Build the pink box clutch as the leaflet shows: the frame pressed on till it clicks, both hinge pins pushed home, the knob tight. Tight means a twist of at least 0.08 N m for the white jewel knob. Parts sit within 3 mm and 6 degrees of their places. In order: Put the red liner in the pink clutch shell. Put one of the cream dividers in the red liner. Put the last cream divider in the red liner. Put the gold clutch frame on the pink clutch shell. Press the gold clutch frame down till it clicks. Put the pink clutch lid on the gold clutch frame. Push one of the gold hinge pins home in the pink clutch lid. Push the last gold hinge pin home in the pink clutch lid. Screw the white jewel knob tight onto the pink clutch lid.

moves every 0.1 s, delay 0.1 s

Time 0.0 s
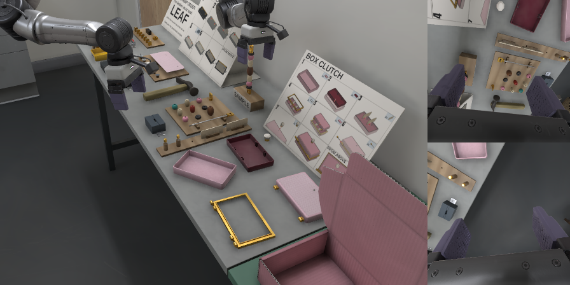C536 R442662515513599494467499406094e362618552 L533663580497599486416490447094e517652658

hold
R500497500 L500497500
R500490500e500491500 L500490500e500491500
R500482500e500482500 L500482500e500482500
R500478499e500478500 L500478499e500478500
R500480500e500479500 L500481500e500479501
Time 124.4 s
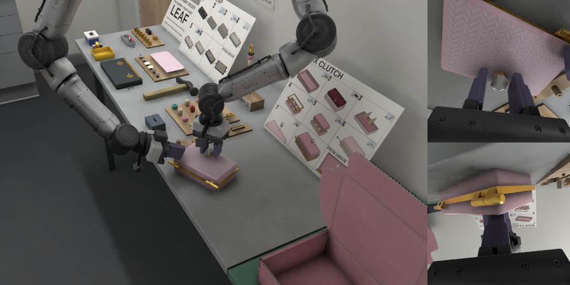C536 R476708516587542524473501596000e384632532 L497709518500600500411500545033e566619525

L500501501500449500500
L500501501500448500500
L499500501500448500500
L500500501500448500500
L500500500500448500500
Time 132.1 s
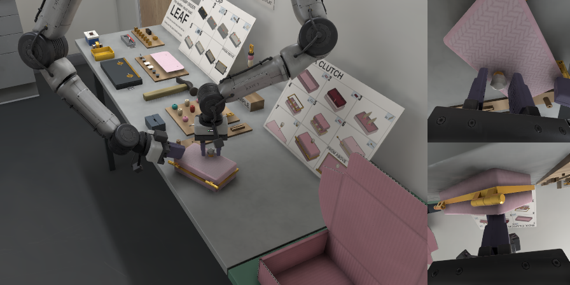C536 R476708516587542524473501596000e384632532 L497709518500600500401500488033e568625532

L500501501499448500500
L500500500499448500500
L500500500500448500500
L500500501500448500500
L500500501500449500500
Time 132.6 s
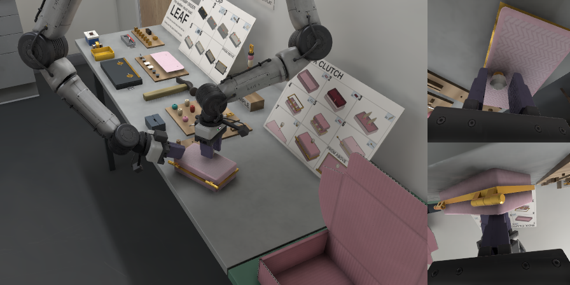C536 R476708516587542524473501596000e384632532 L497709517500600500455500411033e568635548

L500500501500449500500
L500501500500448499500
L500501501500448499500e486511525
L499500501500448500500
L500500500500448500500
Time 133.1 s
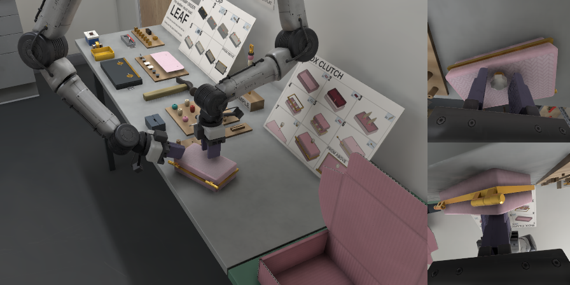C536 R476708516587542524473501596000e384632532 L497709518500600500548500412033e562642564

L499500501500448500500
L500500501499449500500
L500500500499449500500
L500500500500448500500
L500500501500448499500e473503521
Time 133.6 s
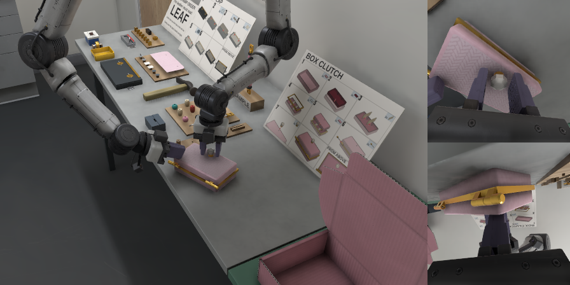C536 R476708516587542524473501596000e384632532 L497709517499600500600501491033e550646578

L499500501500449499500
L500500500500449500500
L500500500500448500500
L500500500500448500500e467497516
L499500501500448500500
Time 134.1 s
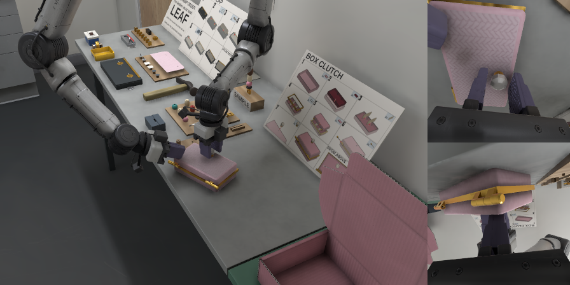C536 R476708516587542524473501596000e384632532 L497709517499600501563500577033e533647589

L500500501500452499500
L499500501500470499500
L500500500
L501500500499499500500
L500500500499500500483
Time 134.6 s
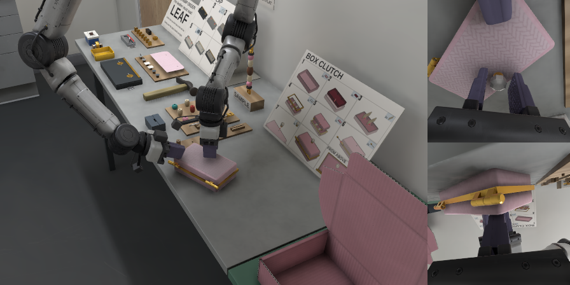C536 R476708516587542524473501596000e384632532 L497709518500600500512500599033e520645594

hold
hold
hold
hold
hold
L500500500500504500493
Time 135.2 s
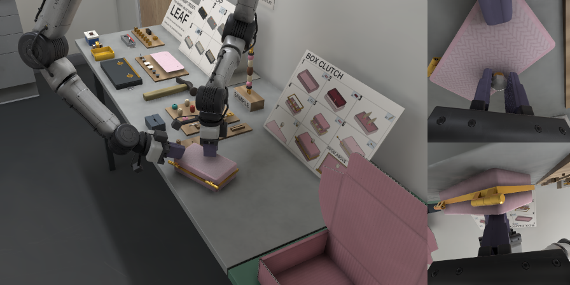C536 R476708516587542524473501596000e384632532 L497709518500600500512500599023e520645594

L500500500500522500504
L500500500500541500500e532506489
L500500500500550500500
L500500500500552500500
L500500500500552500500
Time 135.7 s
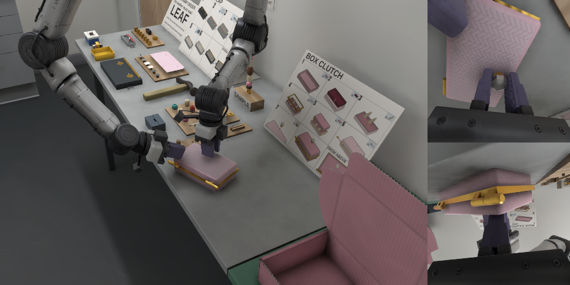C536 R476708516587542524473501596000e384632532 L497709518500600500559500581022e531647591

L500500500500553500500e534501479
L500500500500552500500
L500500500500552500500
L500500500500552500500
L500500500499552500500e527494473
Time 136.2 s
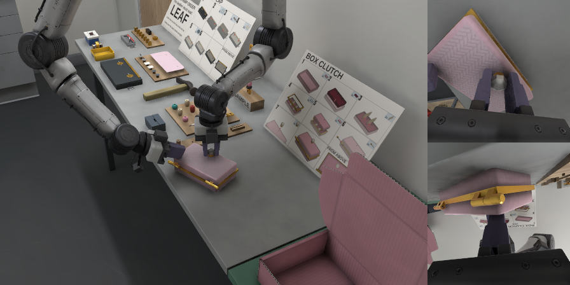C536 R476708516587542524473501596000e384632532 L497709518500600501600500496023e548647580

L500500500499552500500
L500499500500552500500
L499499500500552500500
L499500500500552500500
L499499500500552500500
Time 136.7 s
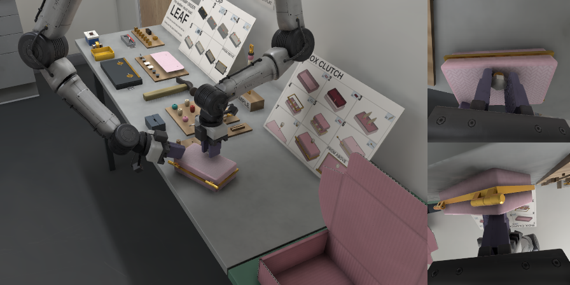C536 R476708516587542524473501596000e384632532 L498709518500600500553500415023e560643566

L499499500500552500500
L499499500500551500500
L499499500500551500500e510484469
L499499500500552500500
L499499500500552501500
